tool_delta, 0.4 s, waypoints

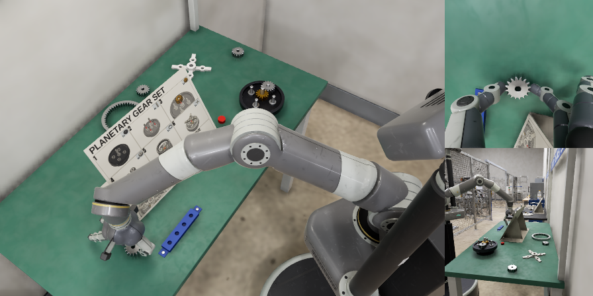R -275 1173 478, 0 100 0, -91 -1 42, 48, tips 0 -39 176, 30 121 161, 0 33 179, -30 120 161. Base. Camera 1199, 0 82 58, 100 1 0

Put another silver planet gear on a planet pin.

R500500501500500500482t500514497i500491507m500482494r500492506
